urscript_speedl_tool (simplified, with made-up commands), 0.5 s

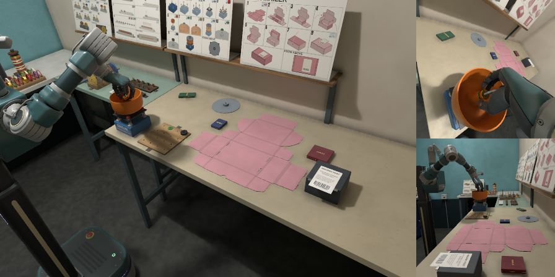R -456 649 1256, 0 100 0, 100 0 5, 30, tips 14 24 124, 24 68 125, 6 69 126, -10 41 60, -22 40 54. Base. Camera 834, -6 60 80, 100 9 0

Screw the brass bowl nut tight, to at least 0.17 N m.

speedl(in_tool([-0.001, -0.004, -0.001, 0.00, 0.00, -2.03]), a=5)
rq_move(178)
set_thumb([0.000, 0.000, 0.000])
set_index([0.000, 0.000, 0.000])
set_middle([0.000, 0.000, 0.000])
set_ring([0.000, -0.002, 0.009])
set_little([0.001, -0.002, 0.009])
set_base([0.000, 0.000, 0.000])
